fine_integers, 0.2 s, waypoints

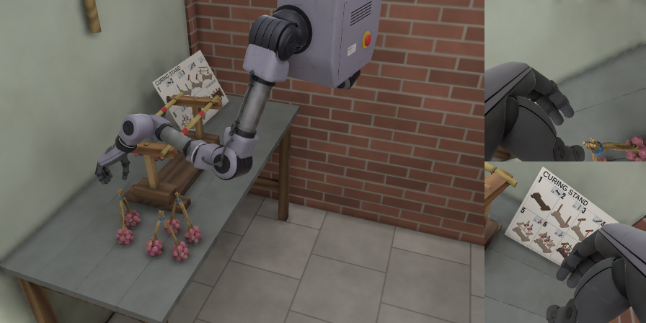R 480 -330 360, -1 2 -100, 100 9 -1, 30, tips 15 24 124, 22 69 125, 5 69 125, -13 70 122, -33 70 110. L 500 447 243, 0 -1 -100, -85 -53 0, 34, tips 15 -22 124, 23 -71 125, 5 -71 125, -13 -72 122, -33 -72 109. Base. Camera -590 1161 1121, 51 -65 -56, -80 -60 -3
47980,-32986,36000,-21063,-23043,-124,3014,1543,2390,12400,2246,6902,12494,500,6906,12507,-1279,6971,12199,-3286,6994,10952,50002,44693,24343,27416,-15217,77,3383,1489,-2226,12445,2265,-7108,12509,500,-7111,12541,-1300,-7195,12170,-3330,-7201,10945,0,0,0

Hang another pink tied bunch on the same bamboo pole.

47975,-32985,35998,-21062,-23043,-123,3005,1544,2400,12401,2255,6895,12496,500,6913,12504,-1307,6974,12197,-3240,6923,10946,49991,44710,21643,27601,-15006,-91,3380,1501,-2235,12447,2279,-7100,12508,500,-7117,12537,-1319,-7199,12167,-3353,-7282,10937,-6,25,1
